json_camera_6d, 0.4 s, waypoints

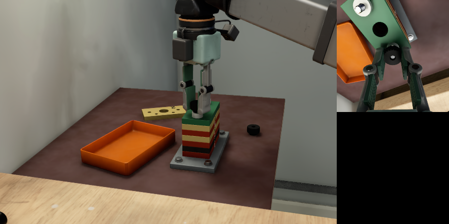R 53 -17 809, 2 93 36, 71 24 -67, 23. Base. Camera 399, -3 -93 -36
{"arm": {"position": [0.053, -0.017, 0.809], "rotation": [0.708, -0.269, 0.653, 0.706, 0.241, -0.666], "gripper": 0.023}, "base": [0.000, 0.000, 0.000]}

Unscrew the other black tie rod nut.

{"arm": {"position": [0.055, -0.015, 0.808], "rotation": [-0.276, -0.343, 0.898, 0.961, -0.130, 0.246], "gripper": 0.013}, "base": [0.000, 0.000, 0.000]}
